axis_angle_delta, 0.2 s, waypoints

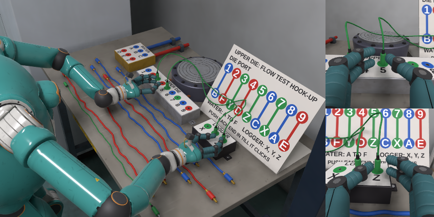R 609 -366 943, 100 2 -3, 3 -100 8, 21, tips 0 -19 146, 12 19 147, -12 19 147. L 597 25 956, 100 -1 -4, -1 -100 -1, 17, tips 0 18 145, 12 -16 147, -12 -16 146. Base. Camera -18 -1030 1830, 40 65 -64, 85 -53 0

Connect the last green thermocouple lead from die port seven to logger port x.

right position: -2.8 -0.3 0.6; rotation: -0.39 0.63 0.67 4.5; gripper: 2.0; thumb: 0.0 0.0 0.0; index: 0.0 0.0 0.0; middle: 0.0 -0.1 0.0
left position: -3.4 1.9 1.5; rotation: -0.07 -0.11 -0.99 4.0; gripper: 1.8; thumb: 0.0 0.1 0.0; index: 0.0 -0.1 0.0; middle: 0.0 -0.1 0.0
